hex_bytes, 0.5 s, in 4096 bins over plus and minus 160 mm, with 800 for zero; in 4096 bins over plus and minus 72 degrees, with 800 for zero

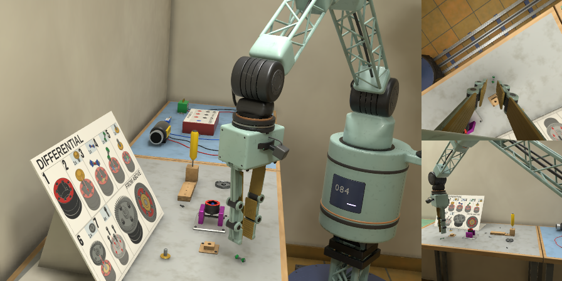R 108 511 1083, 0 100 2, -72 1 -70, 30. Base. Camera 584, 2 28 96, 100 -7 0

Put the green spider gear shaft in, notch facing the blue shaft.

83881E80B8038027DBD3E800800800
